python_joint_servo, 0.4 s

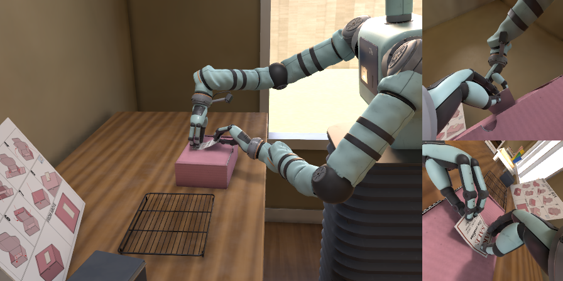R joints 60 28 -39 72 95 -80 -15, 575 -57 887, 5 -2 -100, 28 96 0, 25, tips 12 21 104, 18 58 105, 3 58 105. L joints 39 23 -68 93 90 62 -78, 512 -48 901, 80 -45 -40, -44 3 -90, 0, tips 13 -35 104, 18 -44 105, 3 -44 104. Torso joints 256. Base. Camera 415 1172 1378, 9 -93 -37, -100 -9 -3
right.servo_j([1.040, 0.495, -0.684, 1.260, 1.659, -1.393, -0.256])
right.gripper.move(0.025)
right.move_thumb(0.012, 0.021, 0.104)
right.move_index(0.018, 0.058, 0.105)
right.move_middle(0.003, 0.058, 0.105)
left.servo_j([0.683, 0.395, -1.185, 1.627, 1.575, 1.080, -1.370])
left.gripper.move(0.000)
left.move_thumb(0.013, -0.035, 0.104)
left.move_index(0.018, -0.044, 0.105)
left.move_middle(0.003, -0.044, 0.104)
torso.move(0.256)
base.move(0.000, 0.000, 0.000)

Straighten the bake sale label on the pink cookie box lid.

right.servo_j([1.016, 0.529, -0.695, 1.365, 1.650, -1.406, -0.181])
right.move_middle(0.004, 0.058, 0.106)
left.servo_j([0.681, 0.397, -1.184, 1.634, 1.576, 1.081, -1.375])
left.move_thumb(0.013, -0.044, 0.101)
left.move_index(0.018, -0.038, 0.102)
left.move_middle(0.003, -0.041, 0.103)
